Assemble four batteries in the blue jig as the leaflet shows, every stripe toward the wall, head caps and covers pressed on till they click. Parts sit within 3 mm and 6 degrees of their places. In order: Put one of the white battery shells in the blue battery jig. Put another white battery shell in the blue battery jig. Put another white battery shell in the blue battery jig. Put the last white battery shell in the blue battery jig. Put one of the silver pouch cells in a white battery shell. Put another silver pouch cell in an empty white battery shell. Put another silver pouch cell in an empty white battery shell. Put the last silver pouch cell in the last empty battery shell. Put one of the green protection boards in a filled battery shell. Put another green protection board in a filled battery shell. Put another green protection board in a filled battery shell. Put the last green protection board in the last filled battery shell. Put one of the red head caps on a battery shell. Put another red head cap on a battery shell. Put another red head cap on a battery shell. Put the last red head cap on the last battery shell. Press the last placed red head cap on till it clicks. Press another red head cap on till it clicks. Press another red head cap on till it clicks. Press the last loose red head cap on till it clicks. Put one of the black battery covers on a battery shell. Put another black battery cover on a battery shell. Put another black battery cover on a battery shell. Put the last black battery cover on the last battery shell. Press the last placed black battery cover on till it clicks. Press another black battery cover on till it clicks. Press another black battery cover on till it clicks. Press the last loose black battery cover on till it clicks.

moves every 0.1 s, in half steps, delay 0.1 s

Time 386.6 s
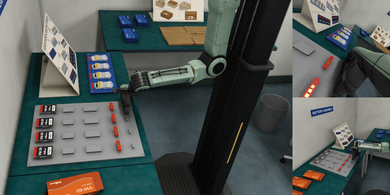C536 R494725536492600498479501598030t522522629i522590630m508552589r487548580e587657543

Rt500502500i500499500
Rt500505500i500495500
Rt500508500i501492500
Rt501505500i501495500
Ri501495500
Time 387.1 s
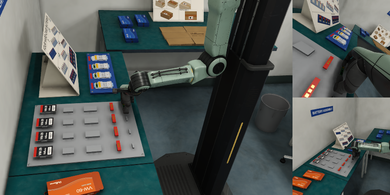C536 R494725537492600498479501598022t522528629i522584631m508552589r487548580e587657543

Rt500499499i500498499m500500499r500500499
Rm500500497r500500497
Rt500500499m500500496r500500496
Rt500503500i500498500m500500496
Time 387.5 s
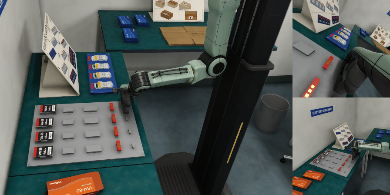C536 R494725537492600498479501598022t522527628i523583630m508552587r487548578e587657543

Rm500500497r500501497
Rt500502500m500500497
R500500500r500501498
R500488500
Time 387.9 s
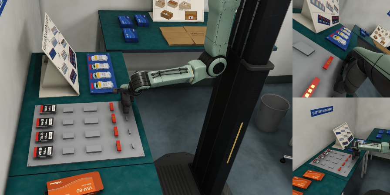C536 R494725537492600498479501598021t522528629i523583630m508552583r487549574e587657543

R500476503
R494468512
R486470528
R475476550
